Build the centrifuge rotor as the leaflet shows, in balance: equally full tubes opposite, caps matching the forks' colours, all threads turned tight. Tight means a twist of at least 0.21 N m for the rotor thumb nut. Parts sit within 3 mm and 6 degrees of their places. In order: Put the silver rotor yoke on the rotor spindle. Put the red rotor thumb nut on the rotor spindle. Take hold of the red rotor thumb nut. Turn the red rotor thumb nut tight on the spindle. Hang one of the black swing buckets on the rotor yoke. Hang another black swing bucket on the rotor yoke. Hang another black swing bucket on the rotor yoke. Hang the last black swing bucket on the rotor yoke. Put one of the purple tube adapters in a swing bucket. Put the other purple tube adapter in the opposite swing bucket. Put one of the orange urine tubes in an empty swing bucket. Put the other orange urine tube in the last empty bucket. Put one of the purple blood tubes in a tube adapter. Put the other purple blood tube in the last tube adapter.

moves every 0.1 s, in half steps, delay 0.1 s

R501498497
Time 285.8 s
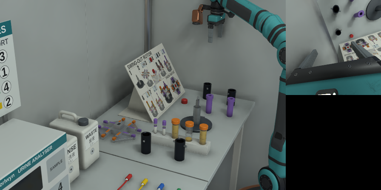C523 R596641761500600500446500416110

E490503
E465510
E434520
E409527
E404528
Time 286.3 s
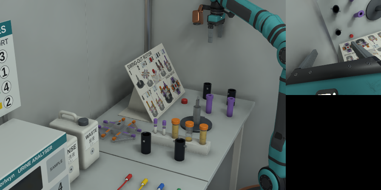C523 R596641761500600500446500416110

E422523
hold
hold
hold
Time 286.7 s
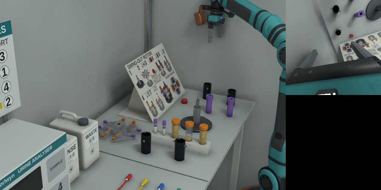C523 R596641761500600500446500416110

hold
hold
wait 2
R492502488500496500460
R482506479500492500460
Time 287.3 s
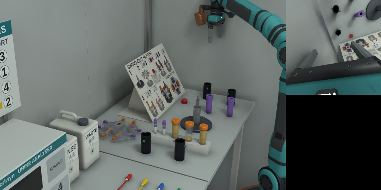C523 R596641761500600500446500416110

R466514465500486500460
R452522452500480500471
R437528437501474502500
R426534425501468502500
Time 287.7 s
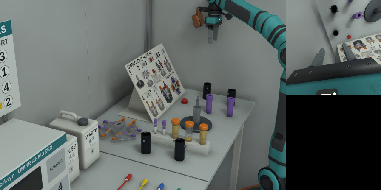C523 R592643757500600500451500413056

R418540414501464502500
R414542407500462500500
R412544403500462500500
R411544399500460500500
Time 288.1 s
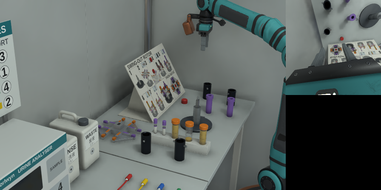C523 R580649745500600500468500405056

R412546398499460502500
R412544398498460502500
R413546398498460502500
R413544398498460502500
